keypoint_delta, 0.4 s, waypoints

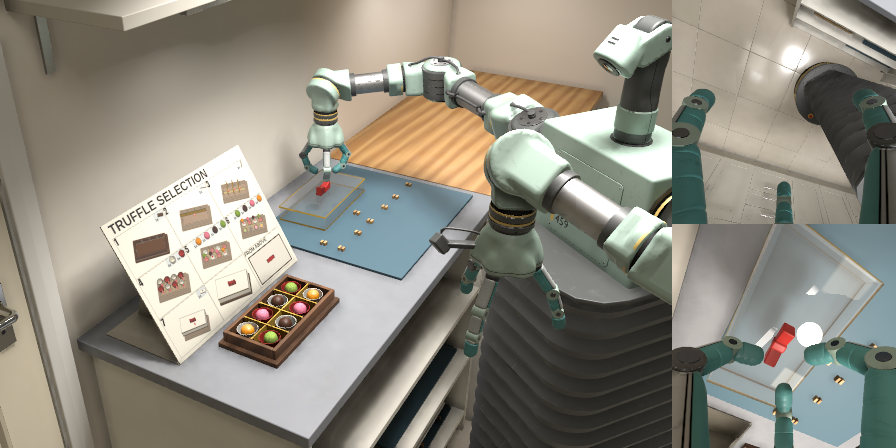R -28 840 1706, -1 100 0, 90 0 -44, 43, tips 0 -30 132, 26 15 132, -25 14 132. L 227 627 827, 0 100 0, -40 0 92, 142, tips 0 82 147, 71 -41 147, -71 -41 147. Base. Camera 1786, 0 50 87, 100 0 0

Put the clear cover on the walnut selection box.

R499545499497500502505500498t500500500i500500501m500500500 L500500500500500500500500500 B500500500
